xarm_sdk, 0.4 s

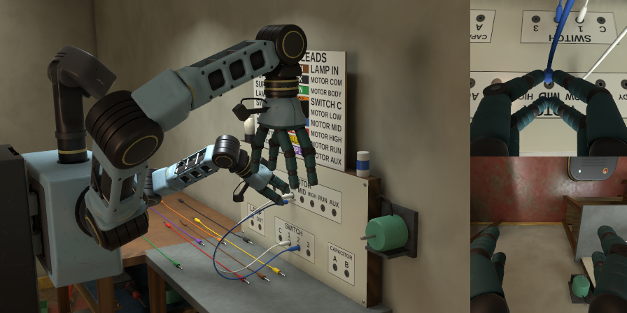R 320 -420 443, 0 0 -100, 0 100 0, 112, tips 19 -66 131, 19 66 131, -19 66 131, -19 -66 131. L 630 81 238, 76 1 -65, -1 100 0, 7, tips 18 11 131, 19 -12 131, -19 -6 128, -19 6 128. Base. Camera -236 -1310 691, 45 87 -20, 88 -47 -3
right.set_servo_cartesian([320.5, -419.8, 443.2, 179.9, -0.1, -180.0])
right.set_gripper_position(850)
right.move_thumb(18.6, -65.9, 131.1)
right.move_index(18.6, 65.7, 131.2)
right.move_middle(-18.6, 65.7, 131.2)
right.move_ring(-18.6, -65.7, 131.2)
left.set_servo_cartesian([629.8, 80.5, 237.6, 179.7, 49.4, -179.9])
left.set_gripper_position(50)
left.move_thumb(18.3, 11.0, 130.5)
left.move_index(18.6, -11.8, 130.5)
left.move_middle(-18.6, -6.2, 128.2)
left.move_ring(-18.6, 5.8, 128.3)
base.move(0.0, 0.0, 0.0)

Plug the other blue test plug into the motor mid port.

right.set_servo_cartesian([320.3, -419.9, 443.2, 179.9, -0.1, -180.0])
left.set_servo_cartesian([635.6, 80.7, 235.6, 179.9, 49.6, -179.7])
left.set_gripper_position(0)
left.move_thumb(18.3, 7.0, 128.5)
left.move_index(17.6, -6.4, 128.6)
left.move_middle(-18.6, -7.2, 128.2)
left.move_ring(-18.6, 6.8, 128.3)
